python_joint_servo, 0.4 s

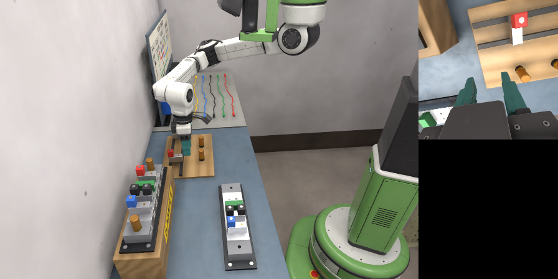R joints 14 75 -99 104 -107 85 -114, 647 277 996, 0 0 -100, 44 -90 0, 43. Torso joints 558. Base. Camera 212 954 1576, 37 -74 -56, -91 -41 -5
arm.servo_j([0.238, 1.308, -1.724, 1.808, -1.863, 1.491, -1.993])
arm.gripper.move(0.043)
torso.move(0.558)
base.move(0.000, 0.000, 0.000)

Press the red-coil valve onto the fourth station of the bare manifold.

arm.servo_j([0.341, 1.312, -1.735, 1.665, -1.846, 1.439, -2.222])
torso.move(0.557)
